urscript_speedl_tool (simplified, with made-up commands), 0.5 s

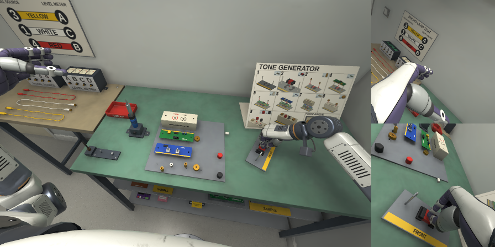R 331 559 355, 0 100 3, -81 -2 59, 0, tips 11 42 122, 18 46 124, 7 44 65, -10 42 58, -21 41 53. L -334 198 374, 67 33 67, 69 7 -72, 96, tips 15 12 123, 21 -106 124, 4 -106 125, -13 -107 122, -28 -104 102. Base. Camera 1447, 0 76 65, 100 0 0

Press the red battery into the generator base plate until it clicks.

right: speedl(in_tool([-0.001, 0.002, -0.048, 0.00, 0.00, 0.00]), a=5)
right: rq_move(255)
right: set_thumb([-0.001, -0.002, 0.004])
right: set_index([-0.002, 0.003, 0.003])
right: set_middle([0.000, 0.002, -0.002])
right: set_ring([0.000, 0.000, 0.000])
right: set_little([0.000, 0.000, 0.000])
left: speedl(in_tool([0.004, -0.007, 0.016, 0.00, -0.01, -0.01]), a=5)
left: rq_move(0)
left: set_thumb([0.000, 0.000, 0.000])
left: set_index([0.000, 0.000, 0.000])
left: set_middle([0.000, 0.000, 0.000])
left: set_ring([0.000, 0.000, 0.000])
left: set_little([0.000, 0.000, 0.000])
set_base([0.000, 0.000, 0.002])
